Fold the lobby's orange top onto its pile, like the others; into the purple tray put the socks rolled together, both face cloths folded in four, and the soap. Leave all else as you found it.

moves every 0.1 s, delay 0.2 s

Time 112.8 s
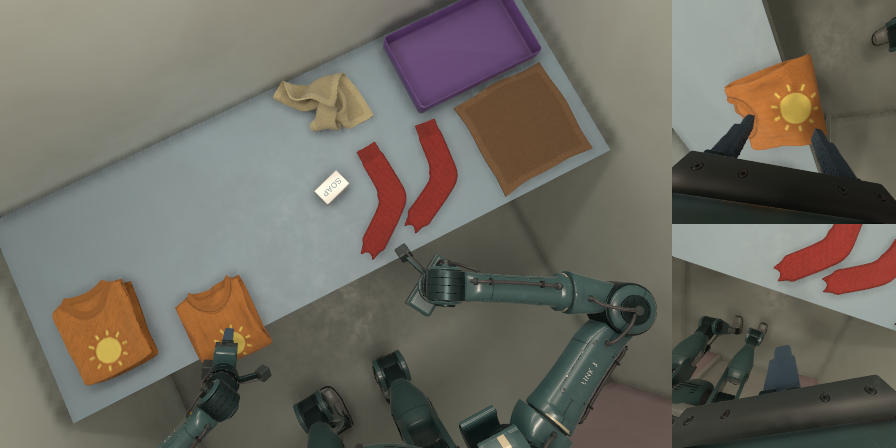C583 R547764250500600500555500584000e621711240 L438794213486592537492536407080e398735135

L506502489510487498500
L506503489510487498500
L506503488510487498500
L507502488510487498500
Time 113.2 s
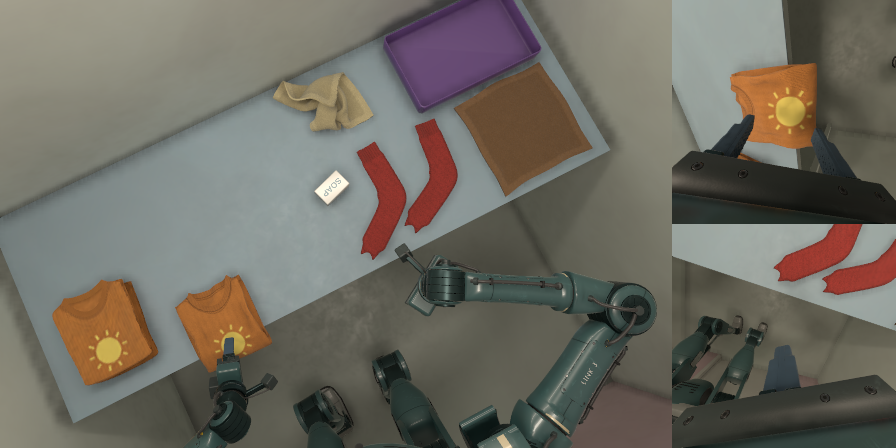C583 R547764250500600500555500584000e621711240 L440795209480586547512550414080e398738130

L506502488510487498500
L506503488510487498500
L505505488511488499500
L506507490513493502500
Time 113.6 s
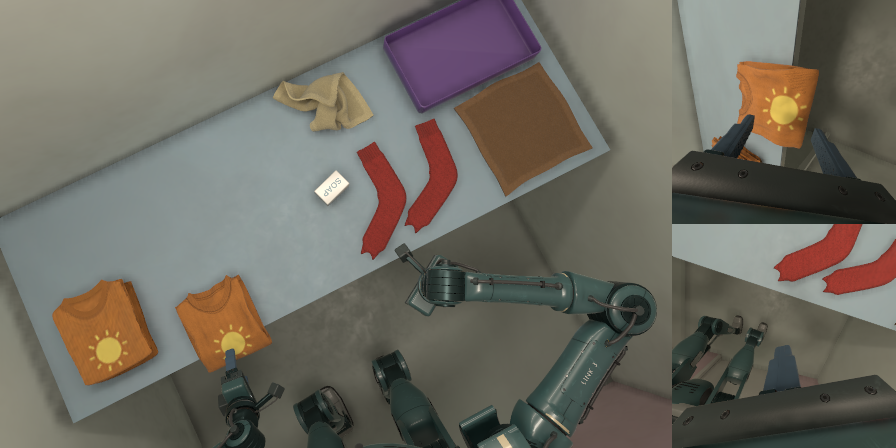C583 R547764250500600500555500584000e621711240 L443796203473579555529562427080e400743126

L506510491514498505500
L506515490515500507500
L506519490515500508500
L506520491514501508500e510517493
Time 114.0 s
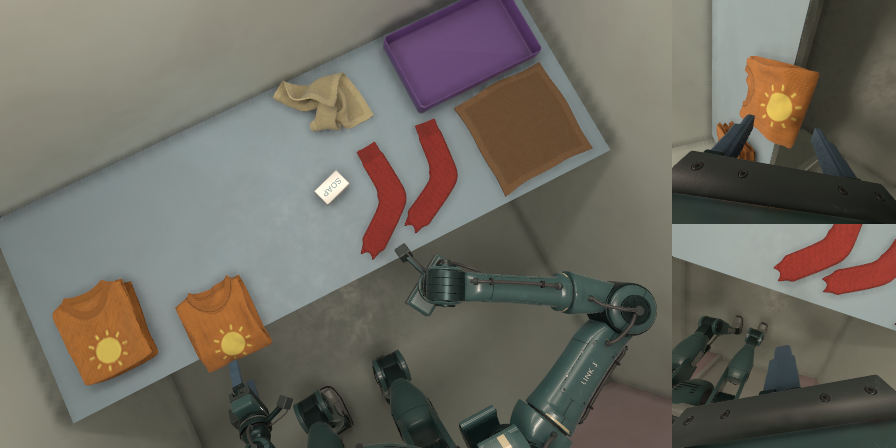C583 R547764250500600500555500584000e621711240 L445801199465564568529577443080e403750121

L505519492513501507500e509515496
L504515493510500505500
L503511495507500503500
L502506497
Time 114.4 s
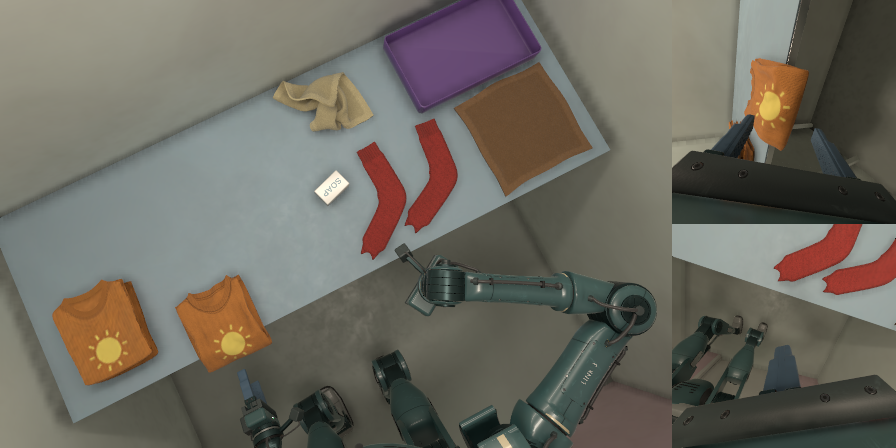C583 R547764250500600500555500584000e621712240 L447809195460547579521588458080e407757118

hold
hold
hold
L498503501503500502515
L497507502505500503500
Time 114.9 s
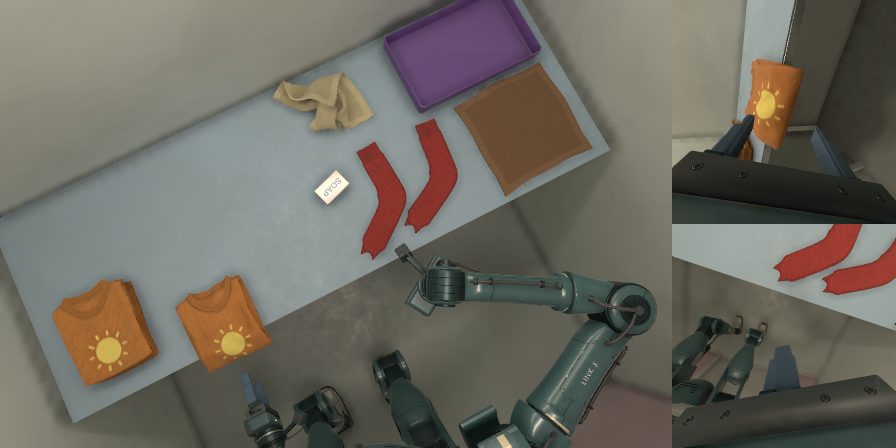C583 R547764250500600500555500584000e621711240 L448810194459544580520590461080e408758118

L497510504508500504500
L496510507510501505500
L494508510510501505500
L492506514509500505500
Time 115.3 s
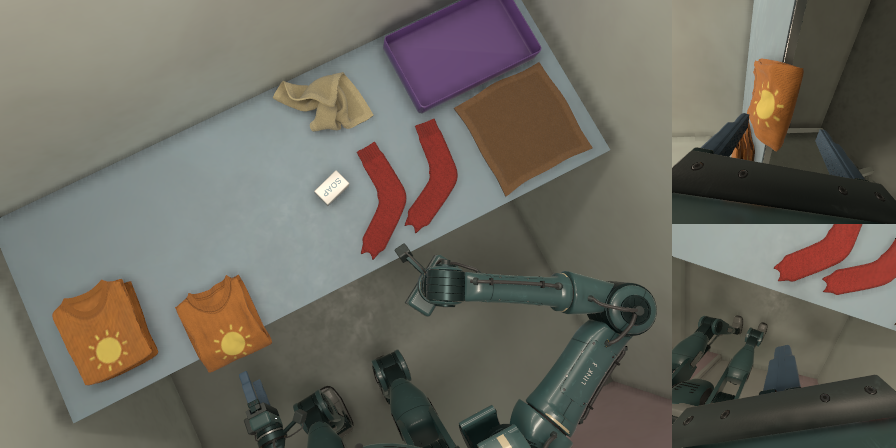C583 R547764250500600500555500584000e621711240 L447813195457534584515594469095e411762118

L488504522508500504500
L485502529506500503500
L485500529504500502500e500500516
L488500525e498498515
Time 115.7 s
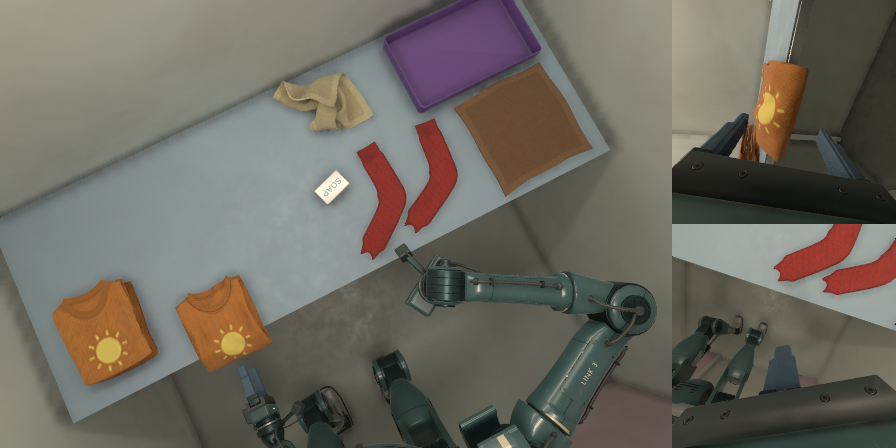C583 R547764250500600500555500584000e621711240 L442816203456520588509598482095e413765122

L490499519
L493498513
L496498507
hold
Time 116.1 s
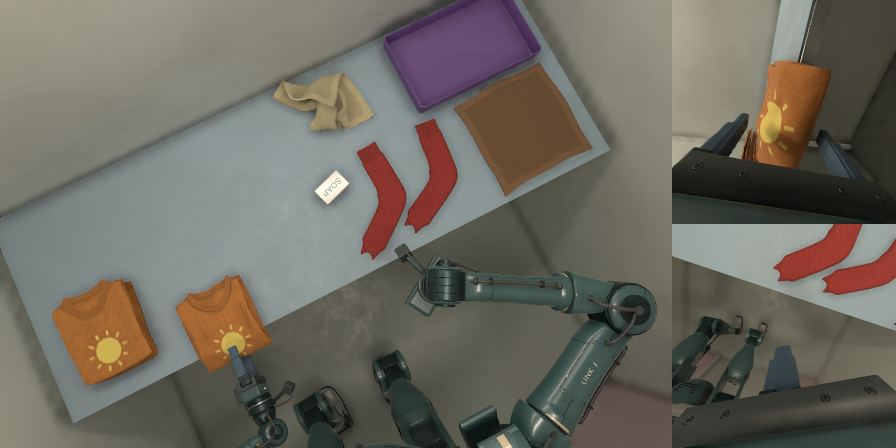C583 R547764250500600500555500584000e621711240 L437816213456517588508599485095e412764127

hold
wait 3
L501502499
hold
hold
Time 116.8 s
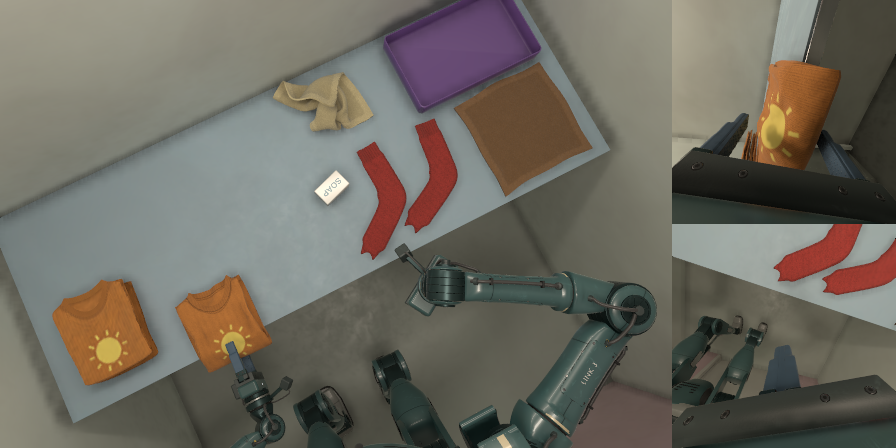C583 R547764250500600500555500584000e621711240 L437815214456517588507598484095e412764127

hold
L500498500500500500493
L500497499
L500497499500500500493
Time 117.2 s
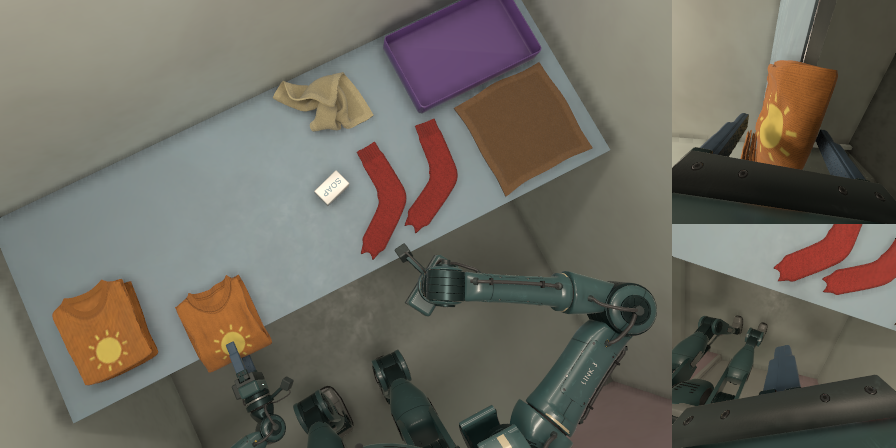C583 R547764250500600500555500584000e621711240 L437816214456517588508598484094e412764127

L500497499
L500497500500500500493
L500497500
L501497500501500500493
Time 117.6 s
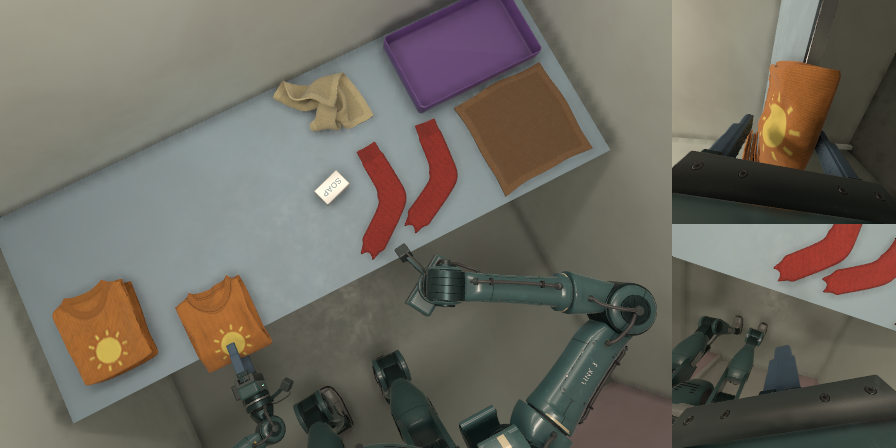C583 R547764250500600500555500584000e621711240 L437814214456517588507598484079e412763127

hold
L500499499500500500493
L500499499
L500499499500500500493
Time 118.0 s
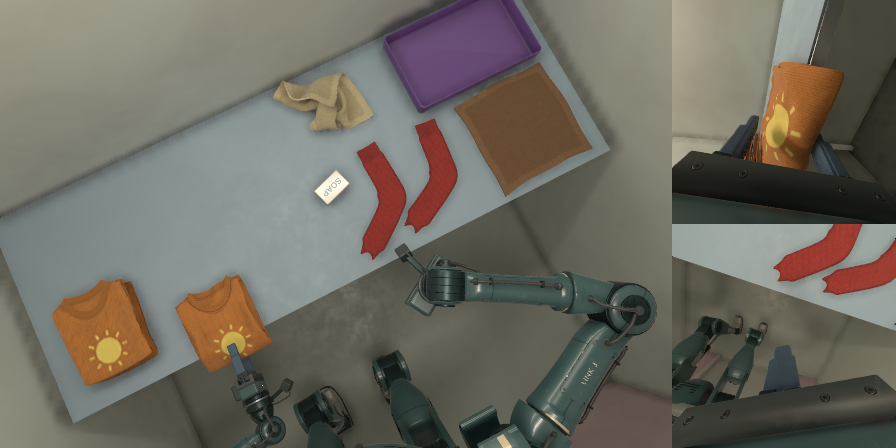C583 R547764250500600500555500584000e621711240 L437813214456517588507599485065e411763127

hold
L500500500500500500493
L501500500
L501500499500500500493
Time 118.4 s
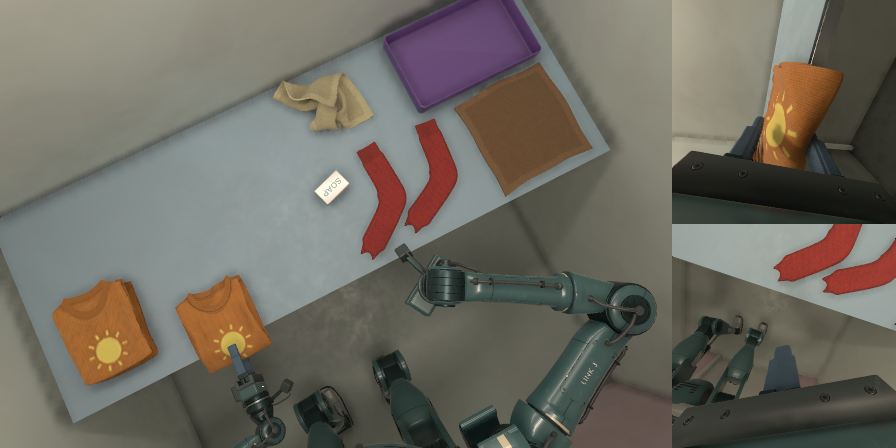C583 R547764250500600500555500584000e621711240 L437813213456517588507599485051e411763126

hold
L500500500500500500493
hold
L500500500500500500493
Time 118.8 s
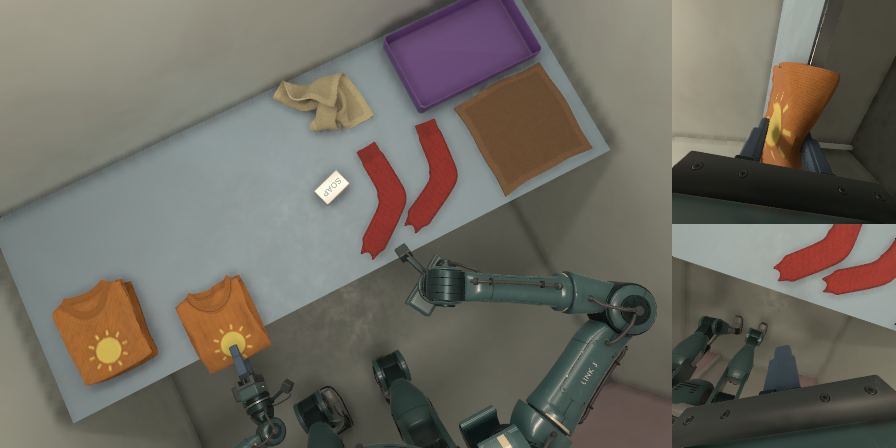C583 R547764250500600500555500584000e621711240 L438813213456517588507599485037e411763126

hold
L500500500500500500493
hold
L500500500500500500493
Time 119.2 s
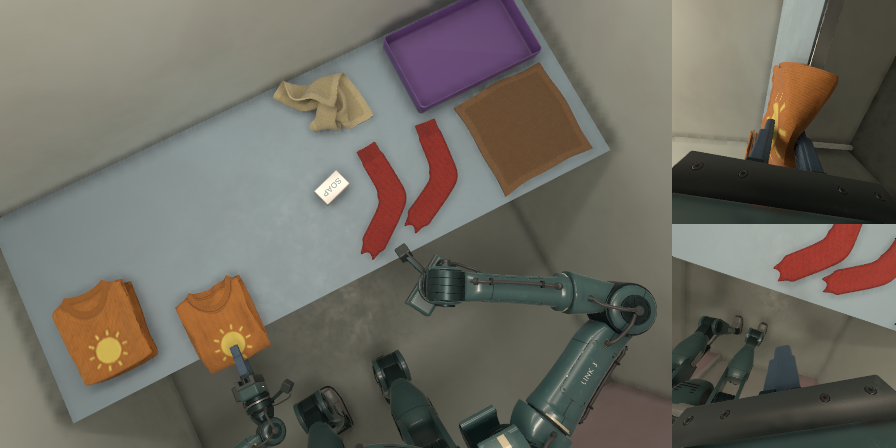C583 R547764250500600500555500584000e621711240 L438813213456517588507599485023e411763126

hold
L500500500500500500495
hold
L500500500500500500497
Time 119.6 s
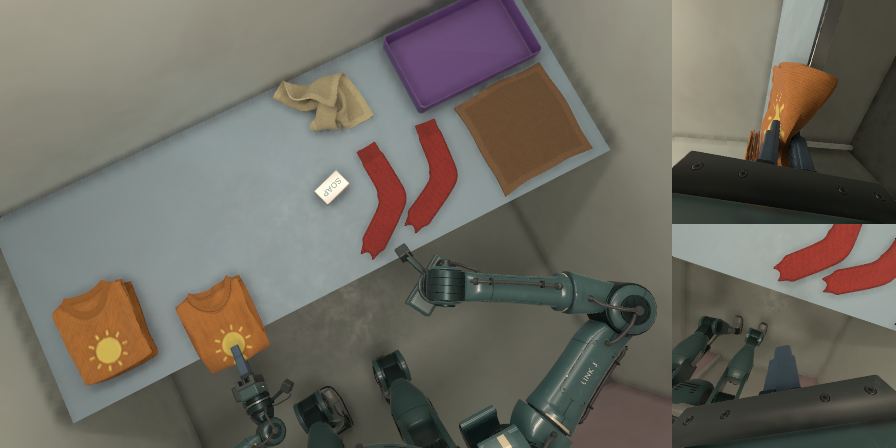C583 R547764250500600500555500584000e621711240 L438813213456517588507599485009e411763126

hold
hold
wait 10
L499495501497499498500
L498489502494499497500
